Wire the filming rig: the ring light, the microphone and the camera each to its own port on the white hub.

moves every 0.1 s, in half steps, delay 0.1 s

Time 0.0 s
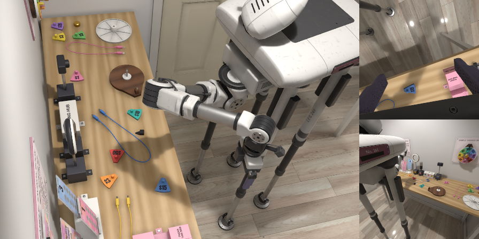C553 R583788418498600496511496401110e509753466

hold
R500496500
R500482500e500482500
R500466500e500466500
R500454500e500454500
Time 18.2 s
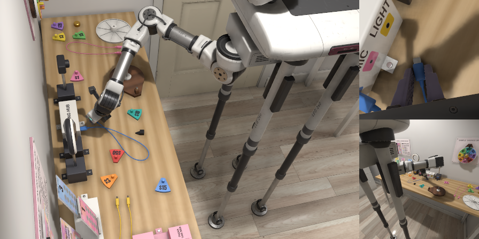C553 R447851507467591526562500578019e500763569

hold
hold
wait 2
R497472510500490500500
R492444525500478500500
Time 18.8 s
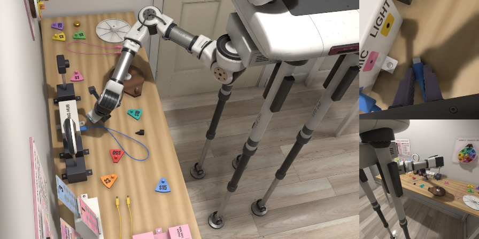C553 R447850507467591526562500579016e500763569

R487438541500464500500
R484450554501454498500e557464557
R480468562501450498500e562474559
R480484562500448500500
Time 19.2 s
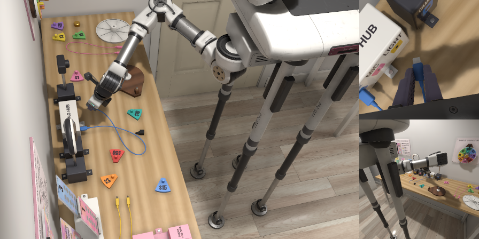C553 R443838517461591516537499593016e509754579

R480494562500448500500
R480502562500448500500
R481508557500450500500
R483512548500454500500
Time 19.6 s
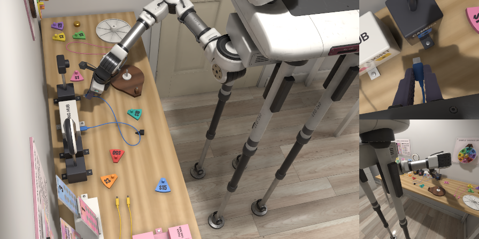C553 R439838530458591501500499600016e521751590

R484518531500462500500
R487522515500472500500
R492516506502484501500
R497508503
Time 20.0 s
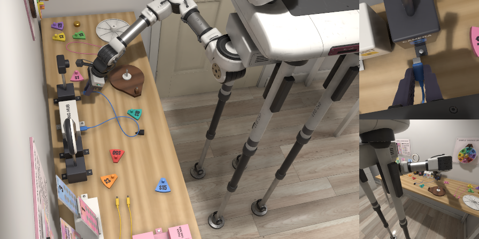C553 R436842536459591491475499597016e526754594

hold
hold
hold
R486502504
R475502508
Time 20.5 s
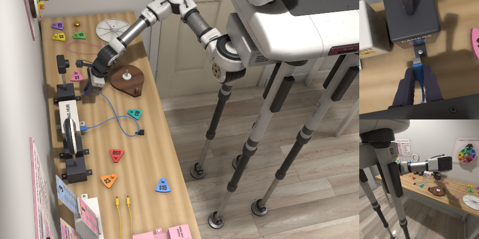C553 R436842536459591491474498597016e526754594

R475502505
R480500499
R485498496
R487498497
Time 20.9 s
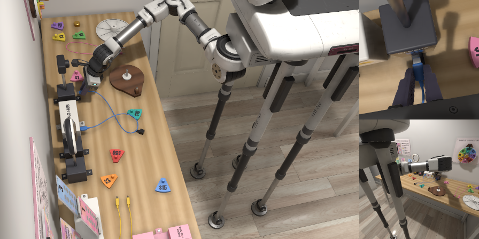C553 R431842537459591491474498597016e523756592

R487500497
R487500497
R485500496
R479502493500500500500
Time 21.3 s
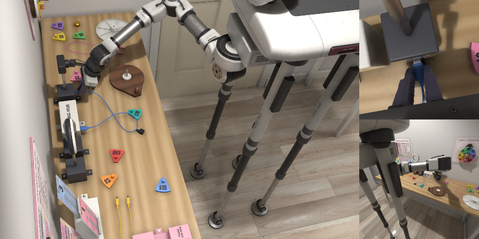C553 R429842536459591491474498597016e522756591

R475502495
R474502494
R478502495
hold
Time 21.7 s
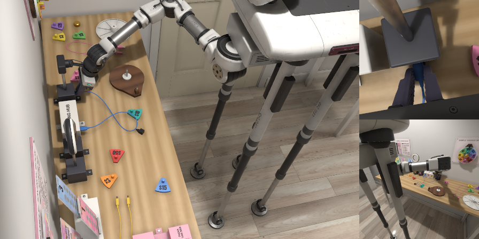C553 R427842536461592491474498597016e520757590

hold
R488502498
R496502499
R499502502
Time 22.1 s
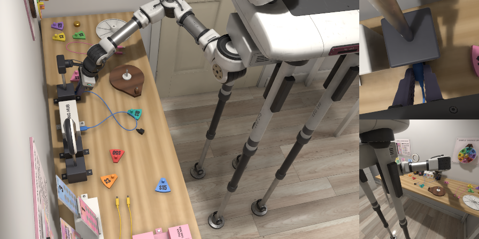C553 R427842536461591491474498597016e520756590

R502502501
hold
hold
hold
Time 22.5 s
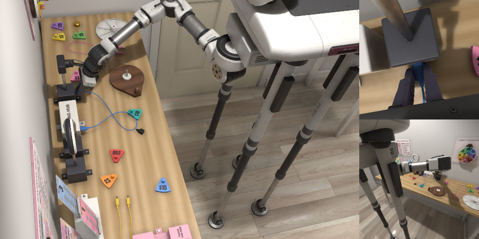C553 R427842536459591491474498597016e521756590

R502502501500500500518
hold
hold
hold
hold
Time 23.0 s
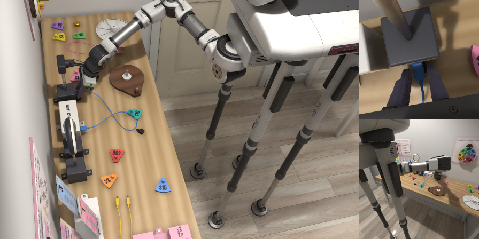C553 R427843536459591491474498597033e521757591

hold
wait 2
R523474506501504498500
R549450510500510497500
R570450501500520497500
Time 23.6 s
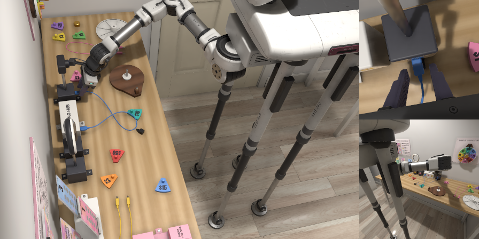C553 R430839537459591492476498597034e522755591

R578466481500530497500
R566486448501534496500
R551496420499536494500e462488471
R541502404499534494500e441500459
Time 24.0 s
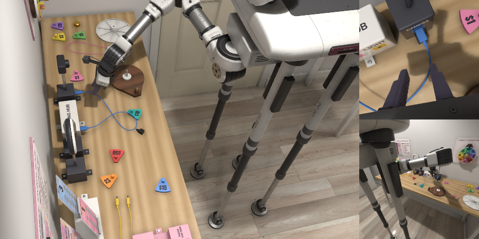C553 R445833530460592500497499600034e528745592

R538504401501532496500e433502450
R538504401501532496500
R538504401498534496500
R536504400498534496500
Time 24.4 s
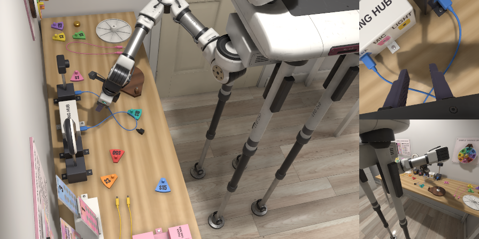C553 R454833509464593509522498598034e514745582

R536504400498532496500
R538502401498532496500
R538502401498532499497
R536502400498532499500
